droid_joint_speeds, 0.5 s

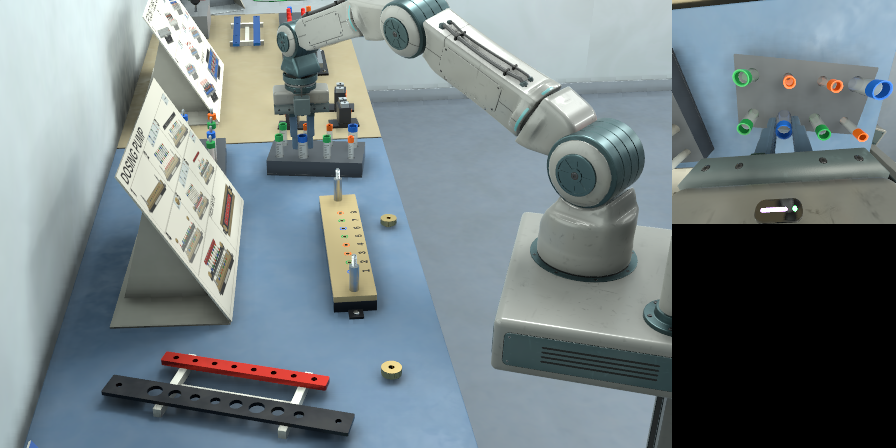R joints 26 62 -12 53 11 66 -148, 648 -357 68, 0 -1 -100, -93 -37 1, 20. Torso joints 501. Base. Camera 64 1327 844, 26 -84 -48, -96 -29 -1

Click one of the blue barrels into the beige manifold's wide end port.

[-0.01, -0.14, -0.02, -0.02, -0.01, 0.16, 0.01, 1.00, -0.001, 0.000, 0.000, 0.000]
